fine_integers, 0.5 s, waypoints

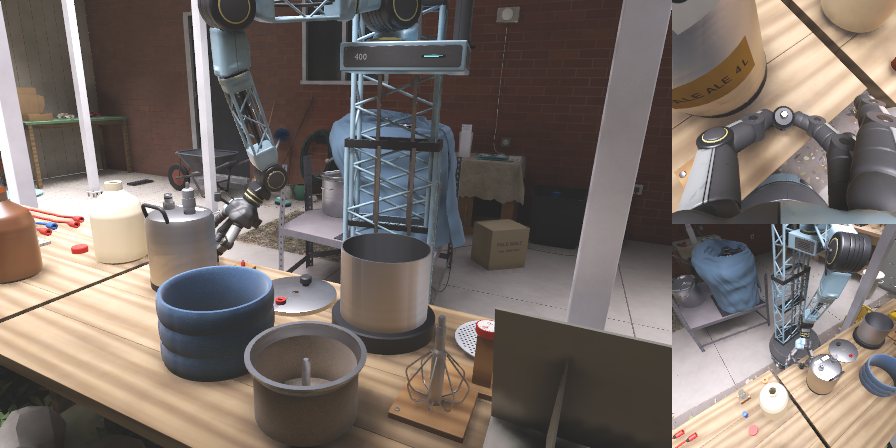R 404 -429 43, 39 -50 -78, -78 -63 1, 22, tips 0 -25 175, 30 99 175, 0 20 177, -30 99 175. Camera 1492 297 507, -91 -29 -29, -31 95 1
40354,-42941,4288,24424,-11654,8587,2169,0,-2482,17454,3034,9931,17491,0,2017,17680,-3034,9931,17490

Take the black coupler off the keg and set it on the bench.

40304,-42969,3701,24483,-11557,8609,830,0,-2186,17354,3034,9923,17497,0,1471,17528,-3034,9923,17496
